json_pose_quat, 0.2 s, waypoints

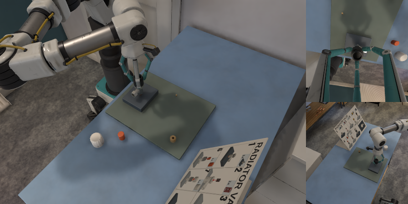R 407 -243 119, 0 0 -100, -32 -95 0, 36, tips 0 -24 200, 22 13 200, -21 12 200. Base. Camera 817 -674 779, -37 46 -81, 82 57 -5
{"arm": {"position": [0.407, -0.243, 0.119], "rotation": [0.001, 0.987, -0.161, 0.000], "gripper": 0.036, "thumb": [0.000, -0.024, 0.200], "index": [0.022, 0.013, 0.200], "middle": [-0.021, 0.012, 0.200]}, "base": [0.000, 0.000, 0.000]}

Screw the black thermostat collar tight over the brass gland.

{"arm": {"position": [0.407, -0.244, 0.119], "rotation": [0.000, 0.977, -0.215, -0.001], "gripper": 0.021, "thumb": [0.000, -0.017, 0.198], "index": [0.015, 0.009, 0.198], "middle": [-0.014, 0.008, 0.197]}}
